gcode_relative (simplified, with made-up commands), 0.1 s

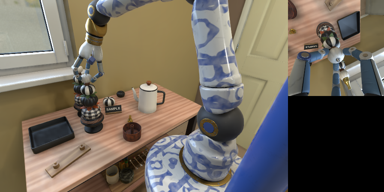R 541 191 1038, 25 22 -94, 73 60 34, 41, tips 0 -29 145, 25 14 145, -24 14 145. Base. Camera -50 359 1258, 68 -56 -47, -62 -78 4

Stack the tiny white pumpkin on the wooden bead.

G91 G1 X0.0 Y0.0 Z1.1 A0.0 B0.0 C0.0 S40.3
M100 (thumb) 0.0 -3.0 1.0
M100 (index) 4.0 1.1 1.0
M100 (middle) -4.1 1.1 1.0
